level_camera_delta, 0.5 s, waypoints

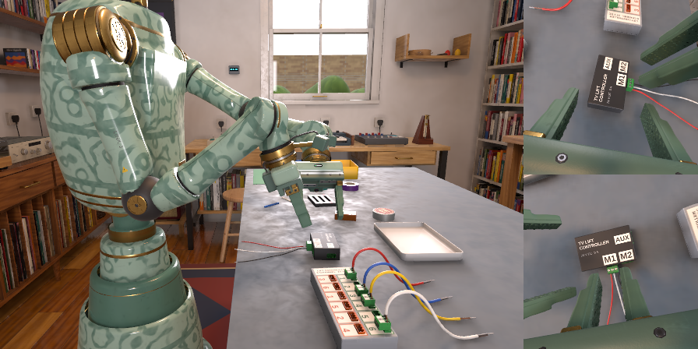R 83 234 661, 37 93 -1, -4 1 -100, 22. L 125 243 716, -2 71 -71, -100 0 4, 72. Camera 308, 0 21 98, 100 1 0

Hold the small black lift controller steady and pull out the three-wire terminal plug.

R501534500499500500500 L502549482500500500500
